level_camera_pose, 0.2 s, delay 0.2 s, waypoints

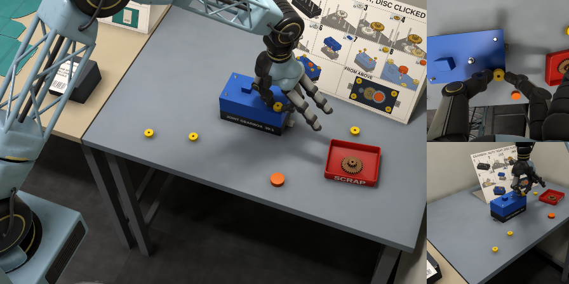R 91 1174 982, 0 100 0, 85 0 -52, 19, tips 0 -21 177, 30 126 156, 0 22 176, -30 124 157. Base. Camera 1291, -5 80 59, 100 6 0
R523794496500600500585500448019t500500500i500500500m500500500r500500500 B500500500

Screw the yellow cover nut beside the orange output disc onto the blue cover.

R523793496500600500523500403005t500510496i500501499m500492497
